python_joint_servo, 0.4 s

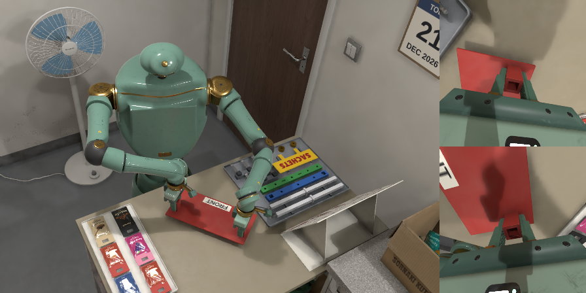R joints 102 9 -106 95 -117 89 4, 446 15 50, 1 0 -100, 84 -55 1, 28. L joints 75 31 -58 71 105 -121 -51, 606 257 51, 1 0 -100, 83 -55 1, 28. Torso joints 277. Base. Camera 1606 -117 1543, -69 17 -70, 18 98 7
right.servo_j([1.774, 0.150, -1.846, 1.665, -2.036, 1.546, 0.072])
right.gripper.move(0.028)
left.servo_j([1.307, 0.546, -1.020, 1.235, 1.827, -2.114, -0.883])
left.gripper.move(0.028)
torso.move(0.277)
base.move(0.000, 0.000, 0.000)

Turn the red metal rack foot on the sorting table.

right.servo_j([1.807, 0.200, -1.872, 1.578, -1.945, 1.513, -0.370])
right.gripper.move(0.018)
left.servo_j([1.285, 0.688, -1.064, 1.456, 1.923, -2.116, -0.489])
left.gripper.move(0.018)
torso.move(0.278)
